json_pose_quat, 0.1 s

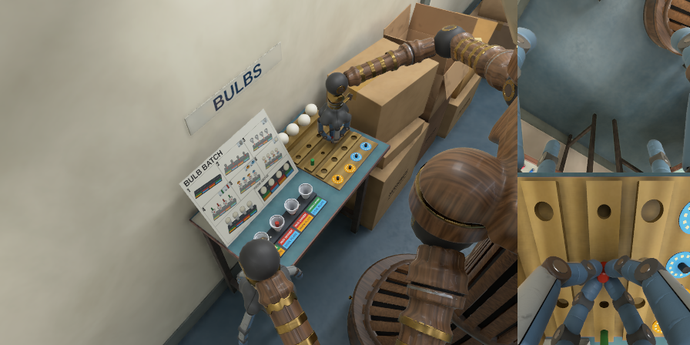R 641 -214 47, 0 0 -100, -72 69 0, 12, tips 0 -16 180, 15 0 180, 0 15 180, -17 0 180. L 318 538 261, 0 0 -100, 0 -100 0, 195, tips 0 110 179, 110 0 179, 0 -110 179, -110 0 179. Base. Camera 52 723 1219, 48 -40 -78, -74 -66 -11
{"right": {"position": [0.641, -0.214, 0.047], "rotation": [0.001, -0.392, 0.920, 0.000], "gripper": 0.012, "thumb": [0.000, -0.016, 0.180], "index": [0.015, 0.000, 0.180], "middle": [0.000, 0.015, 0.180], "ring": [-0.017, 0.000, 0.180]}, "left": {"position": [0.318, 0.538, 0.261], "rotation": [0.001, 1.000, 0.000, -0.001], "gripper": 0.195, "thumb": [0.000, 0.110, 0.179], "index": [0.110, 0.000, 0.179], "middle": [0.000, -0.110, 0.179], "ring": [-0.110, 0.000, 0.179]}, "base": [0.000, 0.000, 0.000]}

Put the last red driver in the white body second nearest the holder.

{"right": {"position": [0.641, -0.214, 0.046], "gripper": 0.000, "thumb": [0.000, -0.010, 0.176], "index": [0.001, 0.000, 0.173], "middle": [0.000, 0.001, 0.173], "ring": [-0.004, 0.000, 0.173]}, "left": {"rotation": [0.000, 1.000, 0.000, -0.001]}}
